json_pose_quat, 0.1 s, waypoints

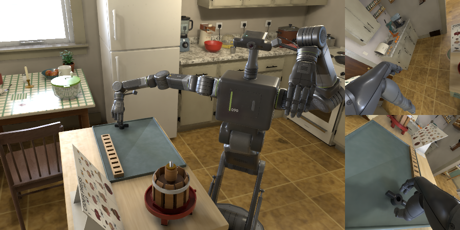R 43 -758 53, 0 0 -100, 91 42 0, 48, tips 15 16 124, 23 78 125, 6 78 125, -10 40 66, -21 39 59. L 528 214 591, 0 0 -100, -100 0 0, 96, tips 15 12 123, 21 -106 124, 4 -106 125, -13 -107 122, -28 -104 102. Base. Camera 1484 210 999, -82 -35 -46, -40 91 3
{"right": {"position": [0.043, -0.758, 0.053], "rotation": [0.002, -0.540, -0.842, 0.000], "gripper": 0.048, "thumb": [0.015, 0.016, 0.124], "index": [0.023, 0.078, 0.125], "middle": [0.006, 0.078, 0.125], "ring": [-0.010, 0.040, 0.066], "little": [-0.021, 0.039, 0.059]}, "left": {"position": [0.528, 0.214, 0.591], "rotation": [0.001, 0.708, -0.706, 0.001], "gripper": 0.096, "thumb": [0.015, 0.012, 0.123], "index": [0.021, -0.106, 0.124], "middle": [0.004, -0.106, 0.125], "ring": [-0.013, -0.107, 0.122], "little": [-0.028, -0.104, 0.102]}, "base": [0.000, 0.000, 0.000]}

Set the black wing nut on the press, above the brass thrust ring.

{"right": {"position": [0.043, -0.759, 0.034], "rotation": [0.001, -0.535, -0.845, 0.001], "gripper": 0.040, "thumb": [0.015, 0.019, 0.124], "index": [0.023, 0.073, 0.125], "middle": [0.006, 0.073, 0.125]}, "left": {"position": [0.529, 0.214, 0.591], "rotation": [0.001, 0.708, -0.707, 0.000]}}
